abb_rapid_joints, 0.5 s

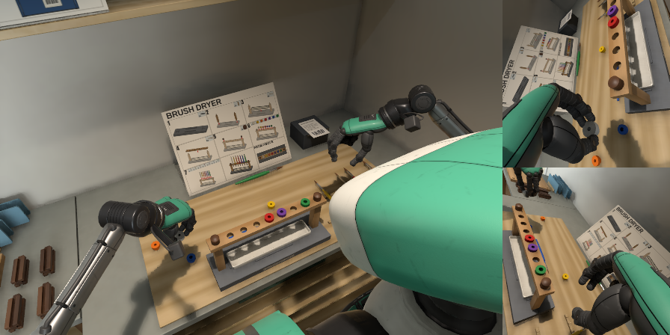R joints 31 60 -2 121 92 -79 -4, 438 -217 250, 0 24 -97, 72 68 17, 33, tips 15 23 124, 24 71 125, 6 71 125, -10 40 66, -21 39 60. L joints 87 79 -77 120 93 -56 -26, 468 238 181, 19 11 -97, -49 87 1, 17, tips 15 -30 124, 23 -62 125, 6 -62 125, -9 -40 59, -21 -39 54. Torso joints 258. Base. Camera -1 247 763, 68 -30 -66, -44 -89 -5
T_ROB_R: MoveAbsJ [31.2,60.0,-1.7,120.7,92.2,-79.3,-3.5], vmax, fine, tool0;
T_ROB_R: g_MoveTo 33.2;
T_ROB_R: Set_thumb [14.7,22.6,124.0];
T_ROB_R: Set_index [24.1,70.8,125.4];
T_ROB_R: Set_middle [6.2,70.8,125.4];
T_ROB_R: Set_ring [-9.8,40.0,65.8];
T_ROB_R: Set_little [-21.4,38.8,59.5];
T_ROB_L: MoveAbsJ [87.0,79.5,-76.9,120.0,93.4,-55.8,-25.8], vmax, fine, tool0;
T_ROB_L: g_MoveTo 16.8;
T_ROB_L: Set_thumb [14.9,-30.3,123.8];
T_ROB_L: Set_index [23.4,-62.0,124.9];
T_ROB_L: Set_middle [6.3,-62.2,125.4];
T_ROB_L: Set_ring [-9.5,-39.9,58.9];
T_ROB_L: Set_little [-21.0,-39.4,54.0];
Set_torso [257.7];
Set_base [0.0,0.0,0.0];

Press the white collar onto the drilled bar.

T_ROB_R: MoveAbsJ [31.5,60.0,-1.7,120.8,92.2,-79.4,-3.3], vmax, fine, tool0;
T_ROB_R: g_MoveTo 32.9;
T_ROB_R: Set_thumb [14.5,22.6,124.1];
T_ROB_R: Set_index [24.1,70.5,125.4];
T_ROB_R: Set_middle [6.2,70.1,125.3];
T_ROB_R: Set_ring [-9.9,40.1,65.7];
T_ROB_R: Set_little [-21.3,38.8,59.5];
T_ROB_L: MoveAbsJ [91.6,68.7,-80.5,131.2,77.8,-58.3,0.3], vmax, fine, tool0;
T_ROB_L: g_MoveTo 2.1;
T_ROB_L: Set_thumb [15.5,-42.5,120.1];
T_ROB_L: Set_index [22.4,-56.1,123.2];
T_ROB_L: Set_middle [6.2,-55.1,122.2];
T_ROB_L: Set_ring [-9.5,-40.7,57.5];
T_ROB_L: Set_little [-21.0,-40.4,52.0];
Set_torso [256.6];
